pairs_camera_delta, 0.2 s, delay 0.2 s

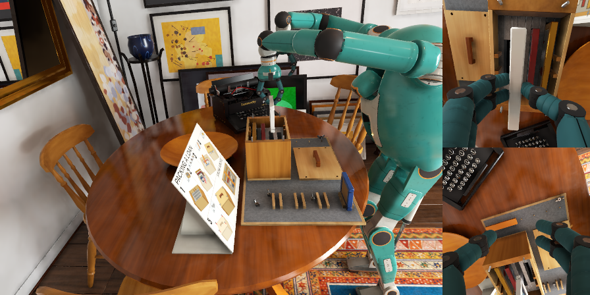R 295 -357 1551, 10 89 45, 93 8 -35, 50, tips 0 -34 145, 12 33 147, -12 33 147. L 201 -188 1313, 13 89 43, -99 7 15, 10, tips 0 13 144, 12 -14 146, -12 -14 146. Base. Camera 736, -9 -89 -44

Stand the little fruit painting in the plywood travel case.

R: position x=+0 y=-1 z=-1 rotation rx=+0.0 ry=+0.0 rz=+0.1 grip=-1 thumb thumb_x=+0 thumb_y=-1 thumb_z=+0 index index_x=+0 index_y=+0 index_z=+0 middle middle_x=+0 middle_y=+0 middle_z=+0 | L: position x=+1 y=+38 z=+22 rotation rx=+0.3 ry=-0.3 rz=+0.4 grip=-10 thumb thumb_x=+0 thumb_y=-20 thumb_z=-10 index index_x=+0 index_y=+17 index_z=-7 middle middle_x=+0 middle_y=+16 middle_z=-7 | base forward=+0 left=+0 turn_left=+0.0
